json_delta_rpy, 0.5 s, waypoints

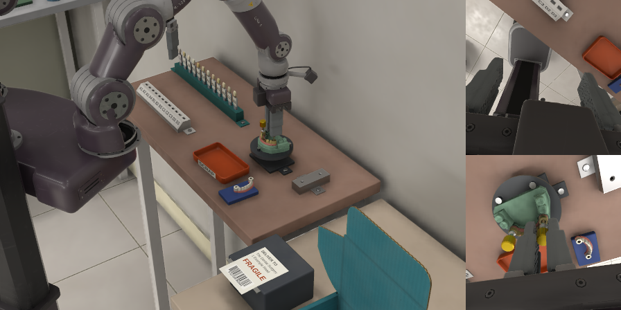R 418 -384 111, 0 0 -100, -64 -76 0, 14. L 410 -62 253, 0 0 -100, 0 -100 0, 94. Base. Camera -865 -1059 1061, 69 43 -58, 50 -86 -4

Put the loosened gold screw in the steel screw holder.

{"right": {"position": {"x": -0.3, "y": -30.5, "z": 22.5}, "rotation": {"roll": 0.1, "pitch": 0.0, "yaw": -33.9}, "grip": 0.00}, "left": {"position": {"x": -0.4, "y": 0.3, "z": 0.2}}, "base": {"forward": -0.1, "left": 0.0, "turn_left": 0.0}}
